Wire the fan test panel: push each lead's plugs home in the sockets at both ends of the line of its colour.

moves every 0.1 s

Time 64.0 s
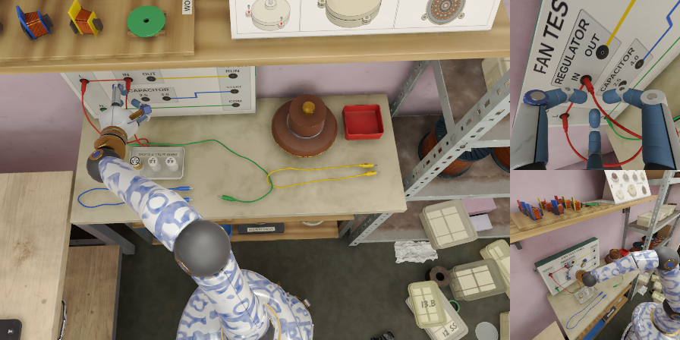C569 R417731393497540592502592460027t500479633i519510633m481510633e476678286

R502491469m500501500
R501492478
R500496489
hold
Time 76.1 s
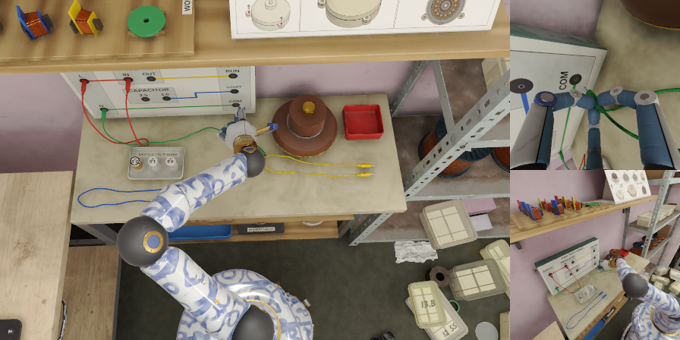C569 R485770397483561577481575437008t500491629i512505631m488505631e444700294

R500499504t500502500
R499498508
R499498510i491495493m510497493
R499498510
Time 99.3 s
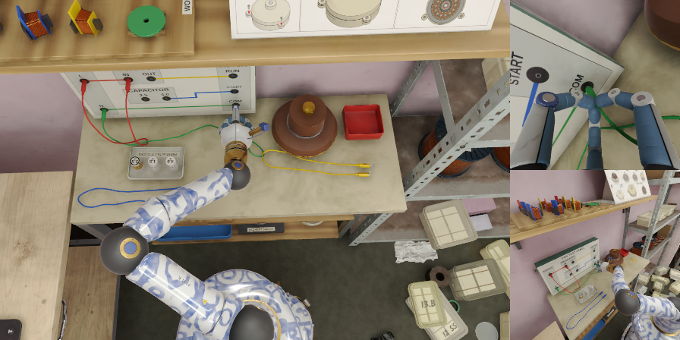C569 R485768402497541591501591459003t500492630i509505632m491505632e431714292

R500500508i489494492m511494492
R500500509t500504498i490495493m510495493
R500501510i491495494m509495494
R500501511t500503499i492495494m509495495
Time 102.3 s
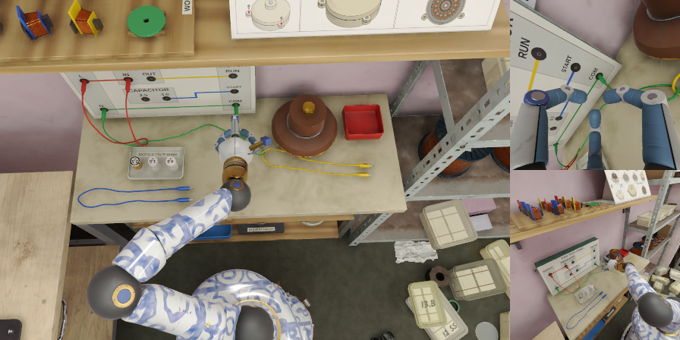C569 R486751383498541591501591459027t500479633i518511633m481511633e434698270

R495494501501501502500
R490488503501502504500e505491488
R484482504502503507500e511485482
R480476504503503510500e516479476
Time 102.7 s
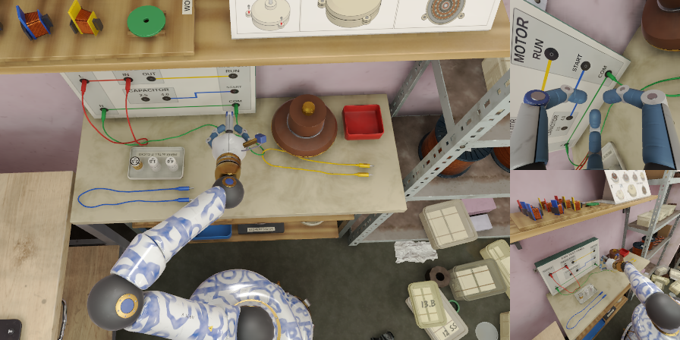C569 R481745384497538592493592461027t500479633i518511633m481511633e436695266

R476471503503504512500e521478473
R473468502503505515500e527475471
R472467500502507518500e534473471
R472468498500508520500e541473474
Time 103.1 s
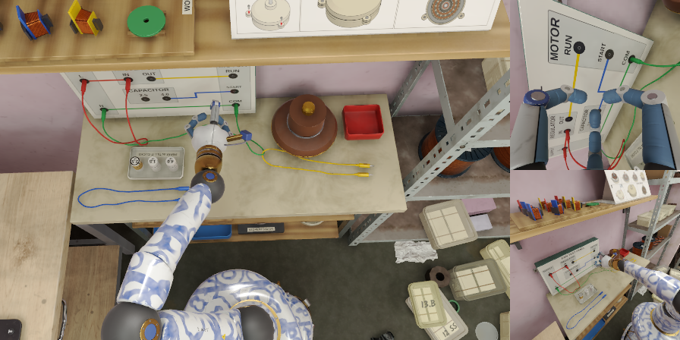C569 R471733385497535594472590466027t500479633i518511633m481511633e447684254

R473471496497509522500
R474477494495510524500
R476485493491512525500
R478495492488513524500e556482510
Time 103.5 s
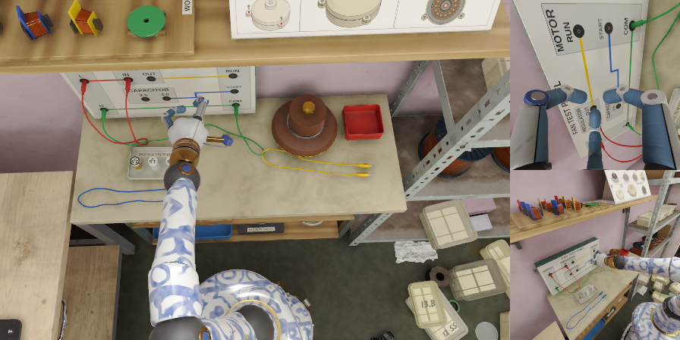C569 R459724382498543590435568466027t500479633i518511633m481511633e469674248

R479507490484514522500e554486522
R478517488481515519500e549492534
R477528485477515516500e542498545
R476537481475516512500e532504553
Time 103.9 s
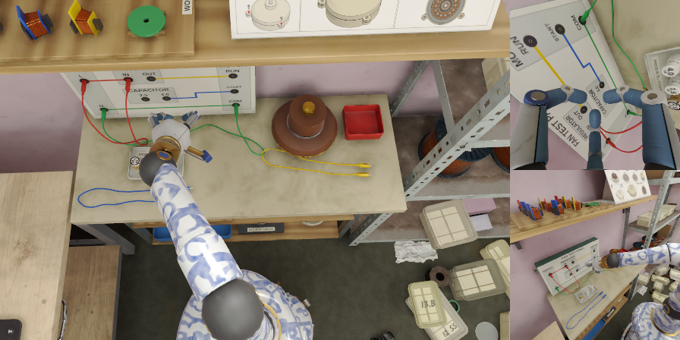C569 R450734377501567574413537468027t500479633i518511633m481511633e489670261

R475542477474516506500e519509557
R475545472475515501500
R477547467475514496500
R480544464478513491500
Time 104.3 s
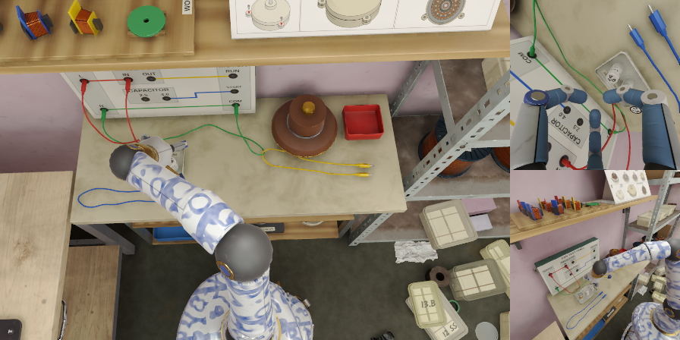C569 R441751366511587548406525476027t500479633i518511633m481511633e493675284

R481540463480512488500
R484534463483510486500
R487528465486508485500e471525534
R490522469490507485500e472524527
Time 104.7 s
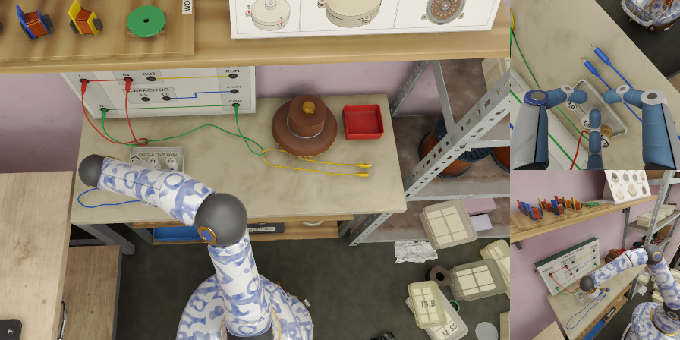C569 R434768348536591520410539482027t500479633i518511633m481511633e483685301

R492518474493505486500e473521520
R494514478494503488500e476517514
R496509484496502491500e482513509
R498505490498502494500
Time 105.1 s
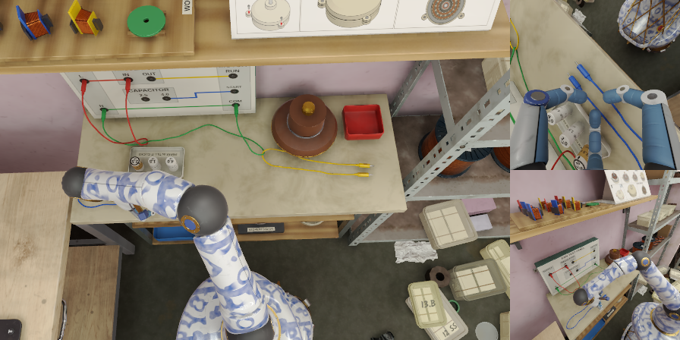C569 R432773339551585511416552483027t500479633i518511633m481511633e473692307

hold
hold
hold
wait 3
R500501499500498500500
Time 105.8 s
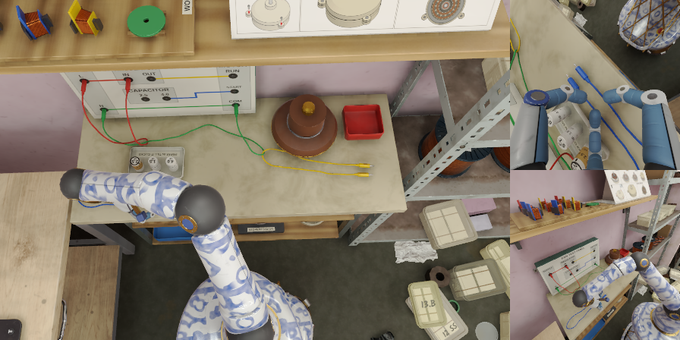C569 R432773339552585511417553483027t500479633i518511633m481511633e472693308

R499502497500495500500
R499502495500494500500
R499502496500496500500
hold
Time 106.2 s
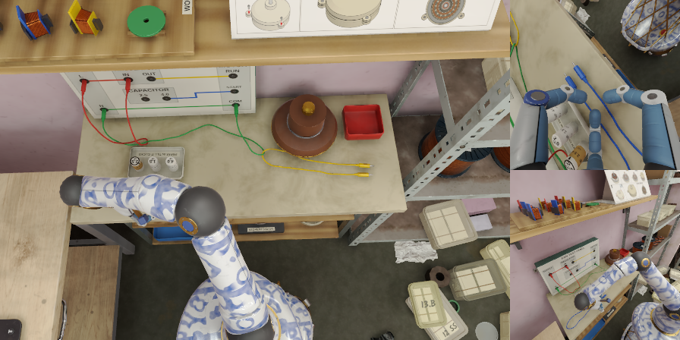C569 R431774337551585514418553478027t500479633i518511633m481511633e472692307

hold
hold
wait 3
R500499501500501500500
R500499502500504500500
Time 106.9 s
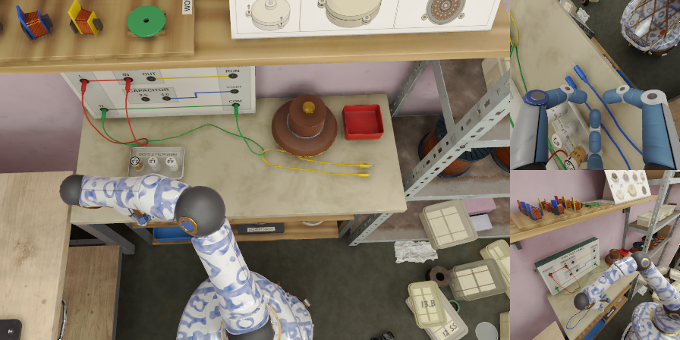C569 R431774338551585514418553479027t500479633i518511633m481511633e472692307

R499500503500506500500
R499500502500505500500
hold
hold
hold
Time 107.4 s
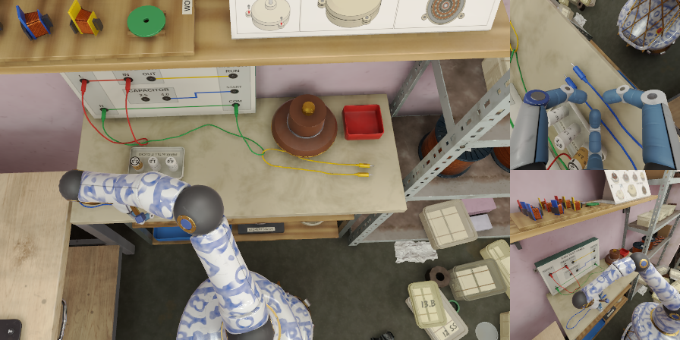C569 R431774338552585511417553483027t500479633i518511633m481511633e471694308

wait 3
Re503503504
Re506508511
Re508512516
Re508512516
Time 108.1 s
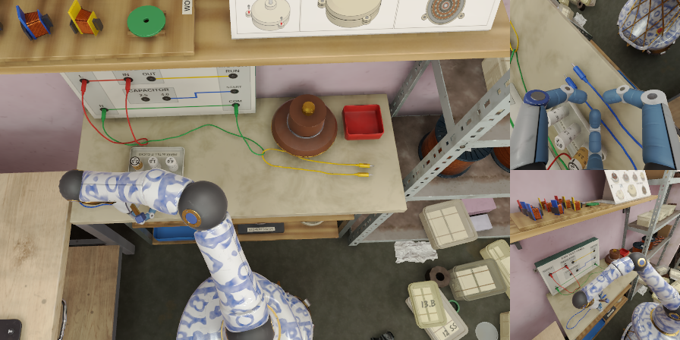C569 R431774338552585511417553483027t500479633i518511633m481511633e473696311

hold
hold
hold
R507500502
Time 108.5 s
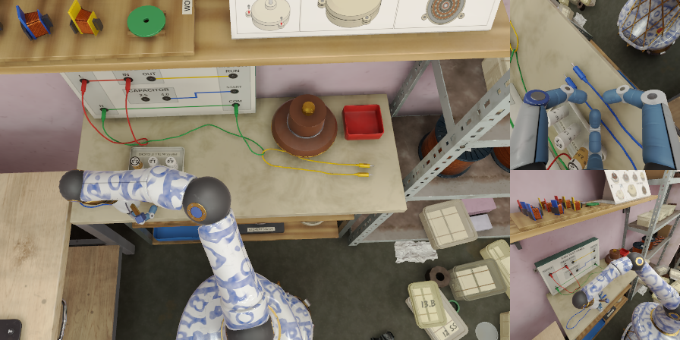C569 R431774338552585511417553483027t500479633i518511633m481511633e474698314

R515501504e508488491
R523502505500501500500e510481484
R527504505e512483485
R527510506500501500500
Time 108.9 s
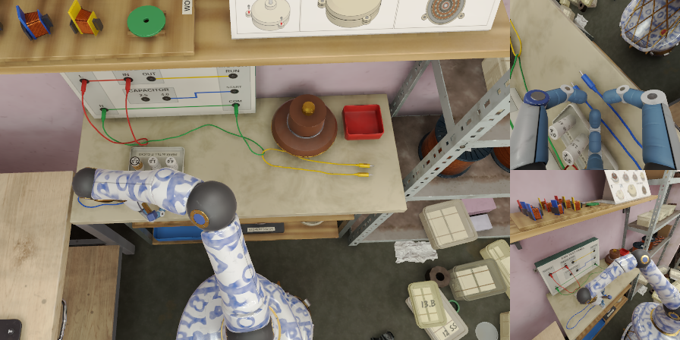C569 R438775340552585510417553484027t500479633i518511633m481511633e478692309

R524514505
R514510503
hold
hold
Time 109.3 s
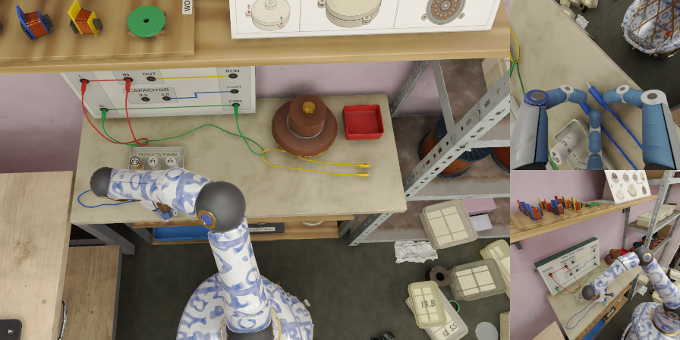C569 R446779341552585510417553484027t500479633i518511633m481511633e482691309

hold
R501501500
R501503500
R502505500
R502505500
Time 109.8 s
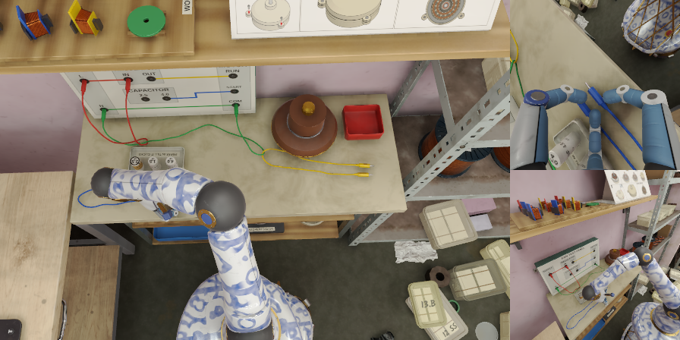C569 R446780341552585510417553484027t500479633i518511633m481511633e482692309

R502505500
R502506500
R501506500
R501507501m501500500
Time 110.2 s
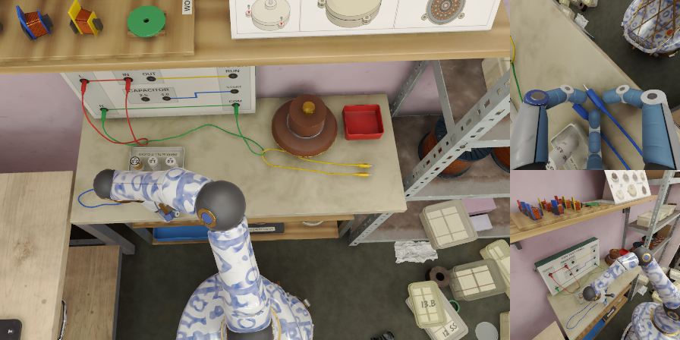C569 R447782341552585510417553484027t500479633i518510633m481510633e482692309

R502507501
hold
R500500501500500500500i500503501m501503501
hold
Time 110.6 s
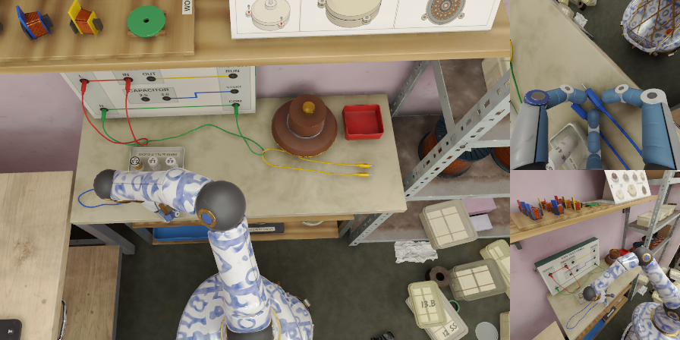C569 R446782341551585511416552484026t500479633i518509632m481509632e482692309

Ri500503501m501504501
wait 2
Rm500504501
Rt500501500i500501501m501502501
R501501500t500507500i495497501m506498501
R502500500t500511500i490495500m509496500
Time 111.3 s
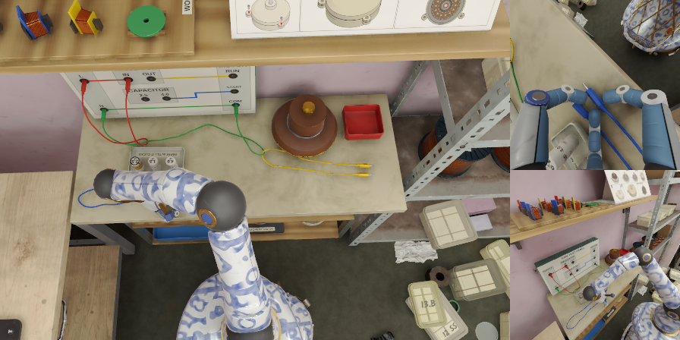C569 R446782342551585511416552485024t500481633i518510633m482509633e482692309

R503500500t500502499i497498498m503499498
Rt500504497i493496495m507496495
R501500500t500507495i490494493m511495493
Ri489494494m512494494
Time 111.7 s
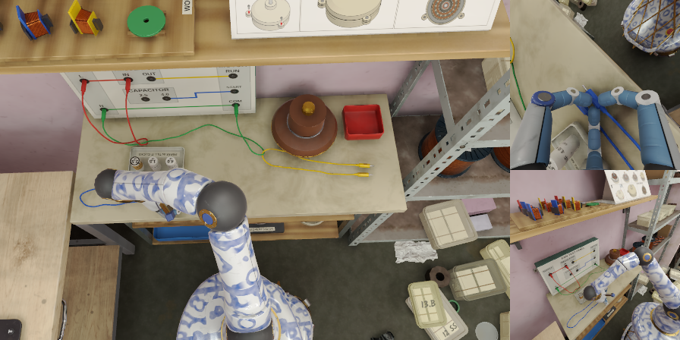C569 R447782342551585511416552484010t500488630i513506631m487505631e482691309

Rm511496494
Ri489496493m511496493
Rt500502500i488496492m512496492
hold
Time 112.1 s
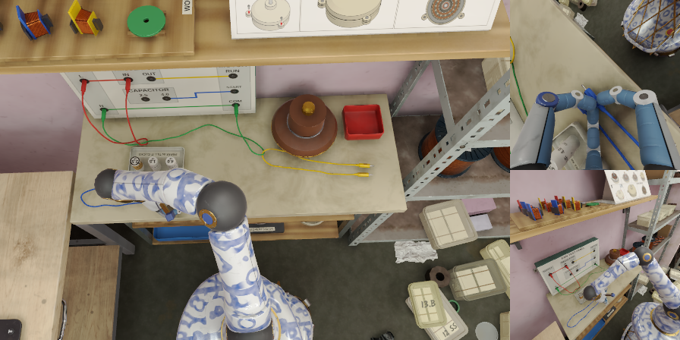C569 R447782342551585511416553484006t500493627i512504632m487504632e482691309

hold
Rt500501501
Rm513497492
hold
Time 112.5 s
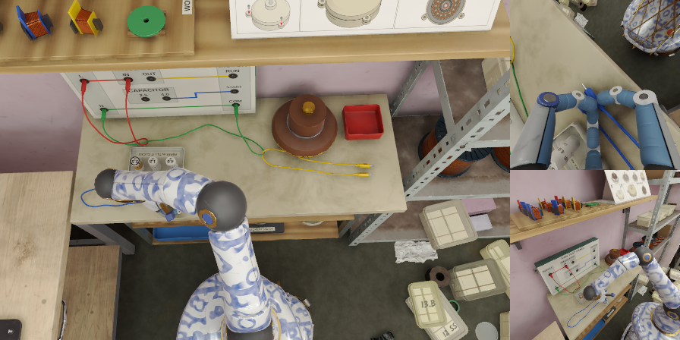C569 R447782342551585511416553484005t500494627i512505633m487503632e482691309

Ri488495492
hold
Rt500501501
Ri487495491
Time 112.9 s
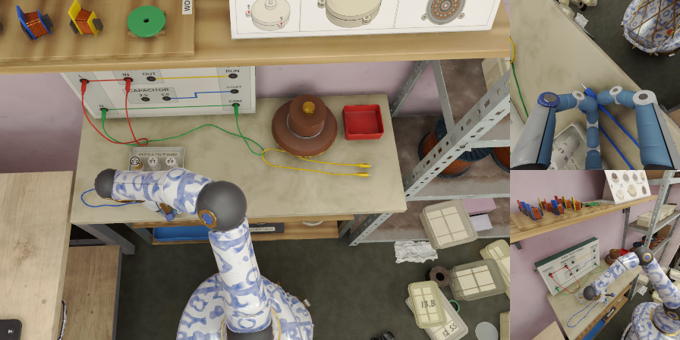C569 R447782342551585511416553484004t500495627i512505633m488502633e482691309

hold
Rm513497491
Rt500500502
Ri488495492m513497492
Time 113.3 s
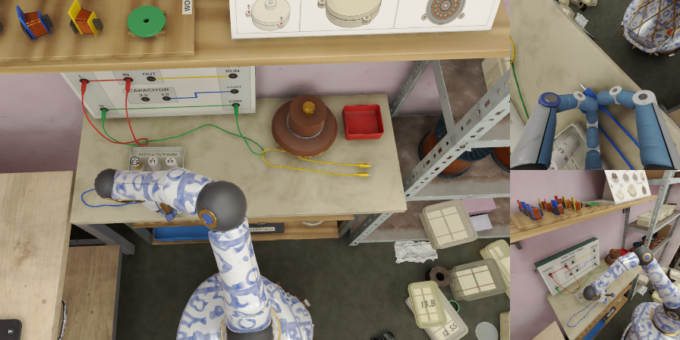C569 R447782342551585511416553484004t500496626i512504633m487502633e482691309

Ri488496492m513498492
hold
Rt500499502i489496492m512499493
Rt500498503i490496493m511499494
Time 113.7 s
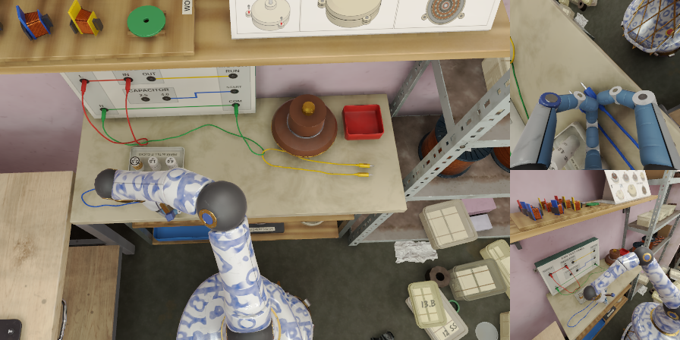C569 R447782342551585511416553484003t500496627i512505634m488501633e482691309

R501499500i491497494m510500495
R502491500
R505480500t500498503i492497495m509500495
R514469502499497499500i492497495m509501495
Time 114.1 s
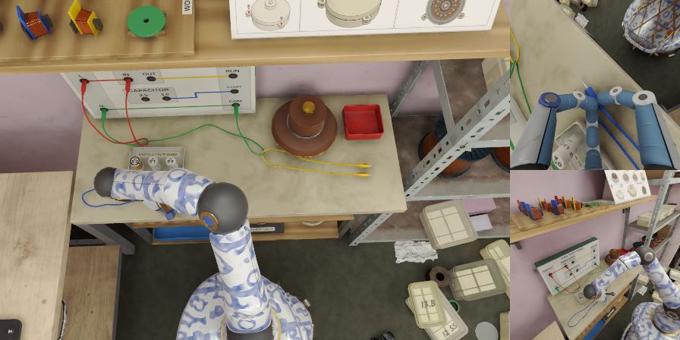C569 R448780342551585511416552484004t500495627i512505634m488502633e484689307

R525463504498493498500t500497503i493497496m508501496
R528467504498488496500t500497503m507501496
R524475503498484495500i494498496m507501497e516485479
R520481504497482494500m506501497e513488481
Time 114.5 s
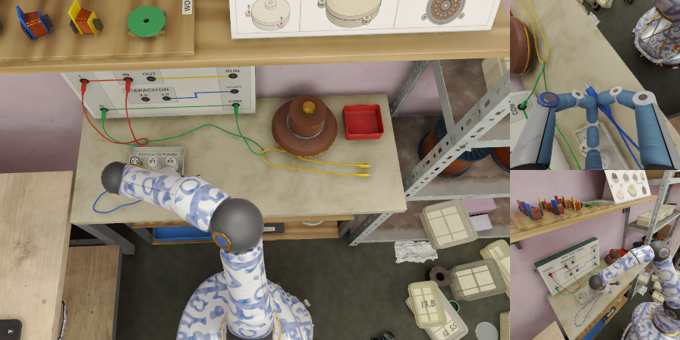C569 R457766343552584516421555473006t500493630i512506634m488502633e491681296

R521484505497481493500i495498496e511488479
R521485505498481493500
R520485506498481493500m505501498
R520485507498482493500
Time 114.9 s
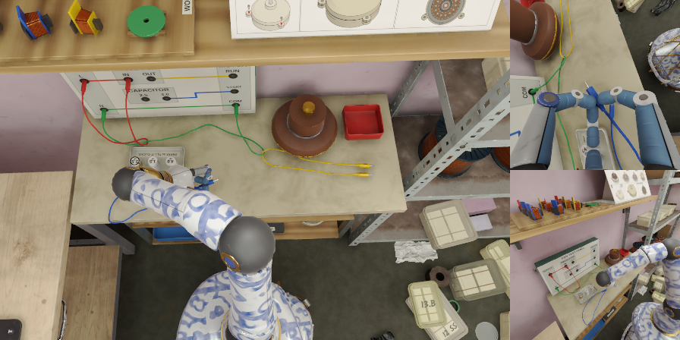C569 R467758346554579529439560448006t500493630i512506634m488502634e495676286

R520486509499482493500
R520486510499481494500
R519487511499481494500i495497497
R519487513500481493500
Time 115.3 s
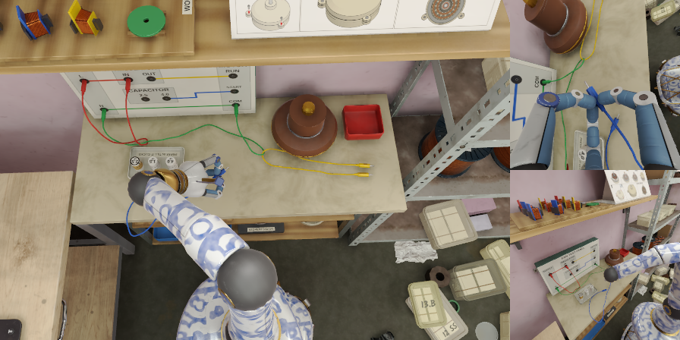C569 R475752350551575542461564434006t500493630i512506634m488503634e494671270

R518488515500481493500
R517489516501481494500m504500498
R515490518501481494500
R513491520502481494500i496498497
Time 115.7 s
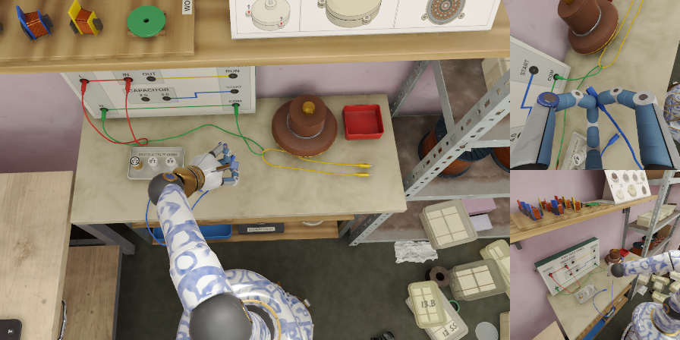C569 R481748356545570555483567428006t500492630i512506634m488503634e484670254

R512493523502481494500
R510495524503481494500
R506498526503481495500
R504501528504481495500
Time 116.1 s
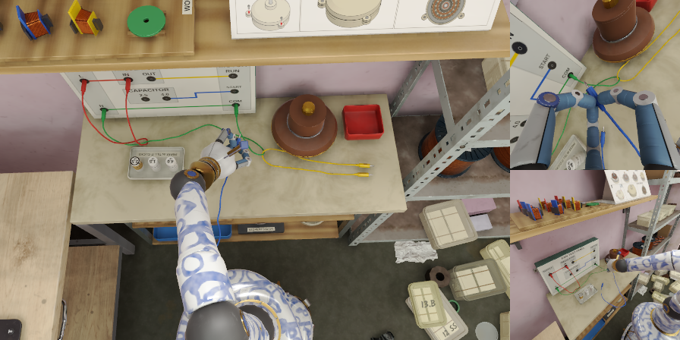C569 R486745366535565568510569429006t500492630i512506634m488503634e484670253

R502504530504481495500
R499507538504484496500
R496509547503489498500
R496509547503494500500e548512558
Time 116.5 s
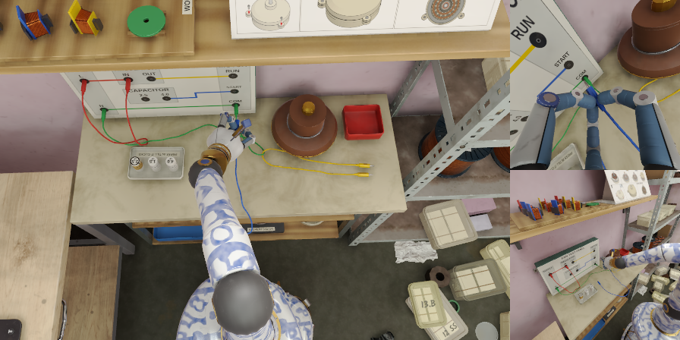C569 R486747383521559578532571437006t500492630i512506634m488503634e496671267

R497508540
R497504528
R498503519
R499502510
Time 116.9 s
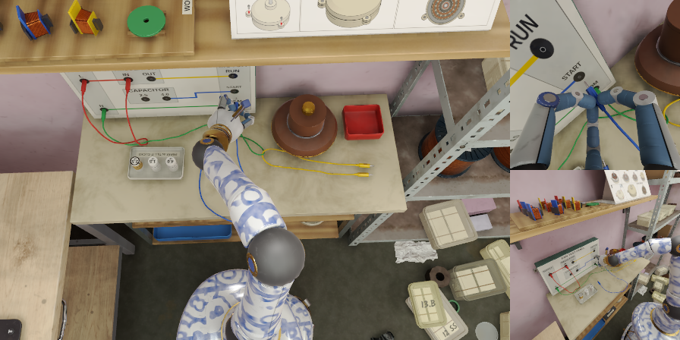C569 R486750396520559579533572438006t500492630i512506634m488503634e507676283

hold
hold
hold
hold
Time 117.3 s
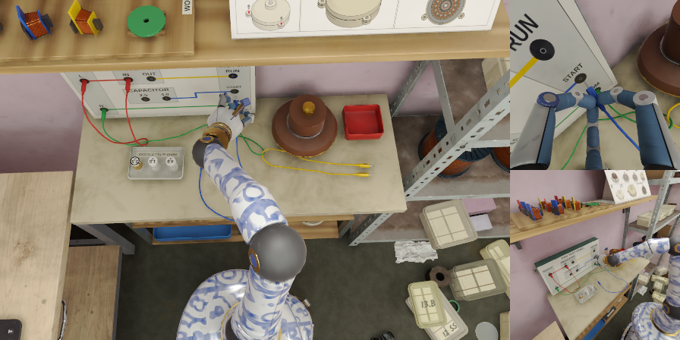C569 R486750397520558579533572439006t500492630i512506634m488503634e508676284

hold
R500501502498497499500
R501502503496494498500
R501502504495493498500
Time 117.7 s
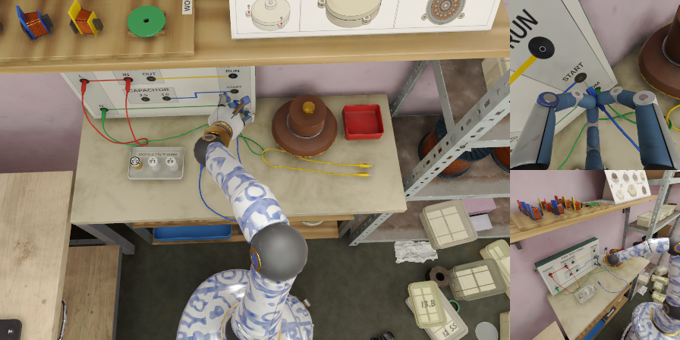C569 R486751398517560578536570438006t500492630i512506634m488503634e508677284

R501501504495493498500
R500502504495493498500
R501502505495493498500
R501502504495493498500
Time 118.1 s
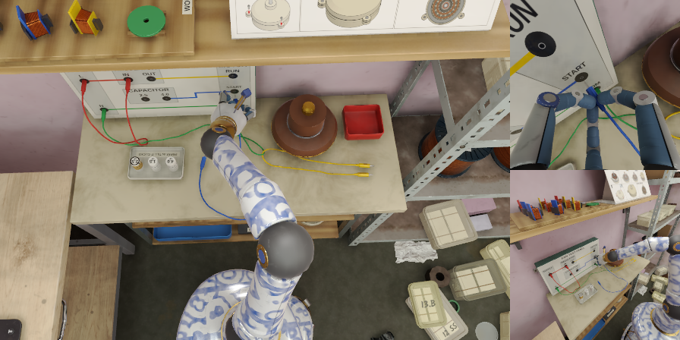C569 R486752399511565575545564438006t500492630i512506634m488503634e512678286

R501502504496493498500
hold
hold
R500499500499500500500
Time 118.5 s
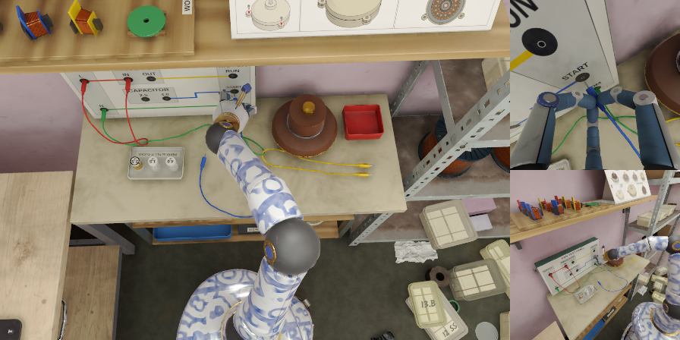C569 R486752400508568573550561438006t500492630i512506634m488503634e514679287

hold
R500500500500500500500
R500500500
hold
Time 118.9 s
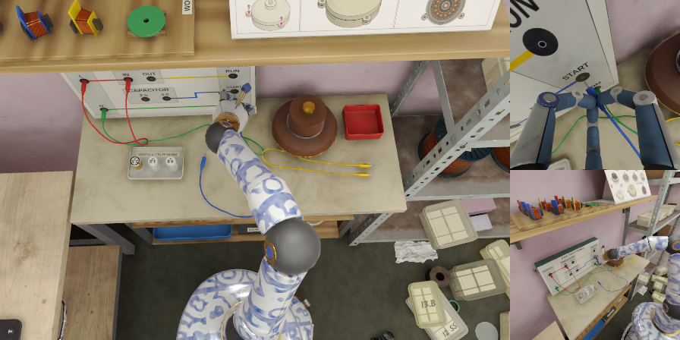C569 R486752400508568573550561438006t500492630i512506634m488503634e514679287

hold
R500499501
R501499502
R501499503
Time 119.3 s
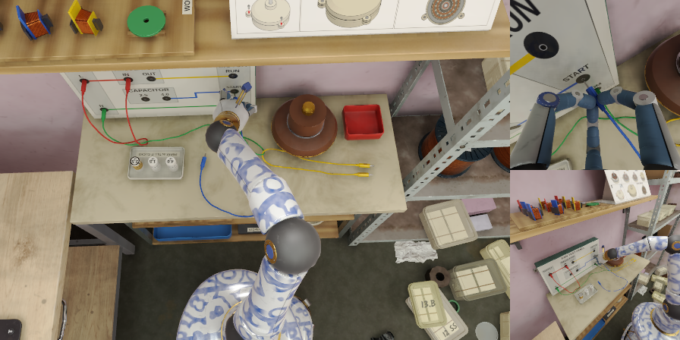C569 R486752401508568573550561438006t500492630i512506634m488503634e514679287

R500500503
R499500503
R499500504
R500499503
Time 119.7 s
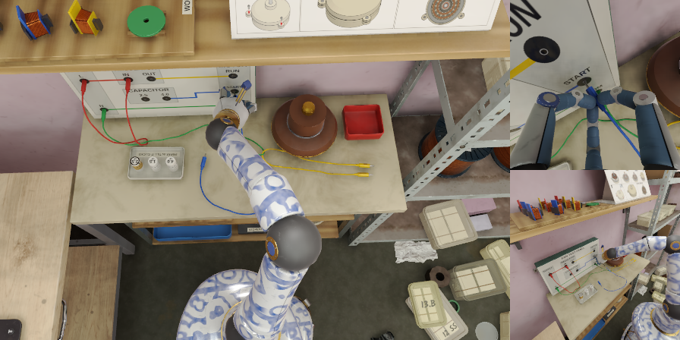C569 R486752403508568573550561438006t500492630i512506634m488503634e515680289

R499499502
R499498501
R498497502
R498497502
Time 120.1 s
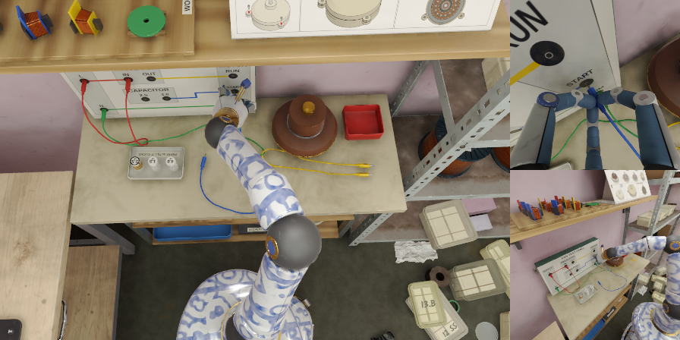C569 R486751403508568573550561438006t500492631i512506634m488503634e515680289

R497497501
R497497502t500499501i495497497m506501497
R498497503t500498502i496498499m503502499
R499498504i496498498
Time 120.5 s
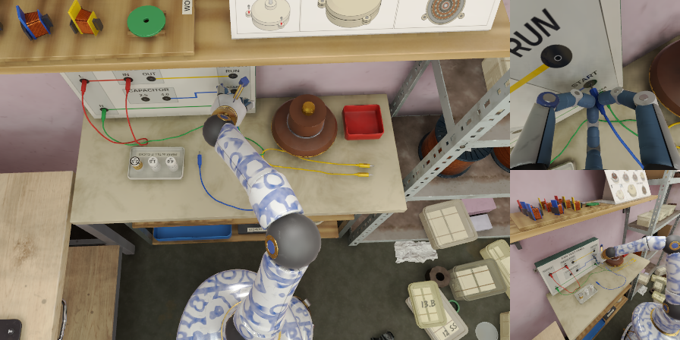C569 R485750404508568573550561438008t500491632i512507635m488503634e515680290

R500499504i495497497m504502498
Ri494497497m505502498
Ri494496496m506502497
R500500500i493496496m507502497
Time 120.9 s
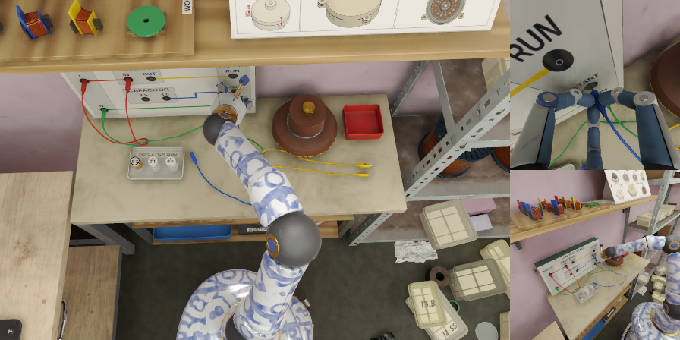C569 R485750404508568573550561438009t500490633i512507635m488505634e515681290

Ri493495495
Ri492495495m508502497
Ri491494494
R500500501m509502496
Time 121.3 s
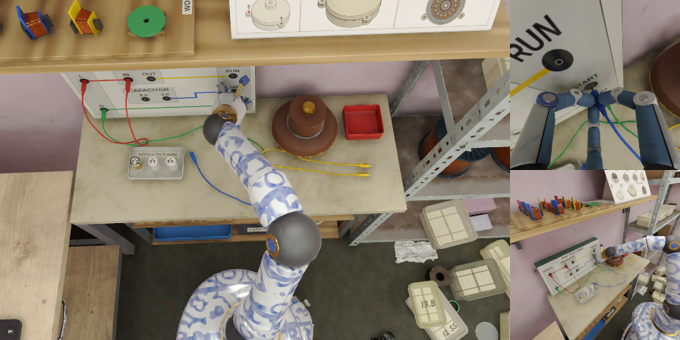C569 R485750404508568573550561438008t500490633i512507635m488505634e515681290

R499500503i490494493m510502496
R499500505i489493493
R499500506i489493492m511502495
Ri488493492
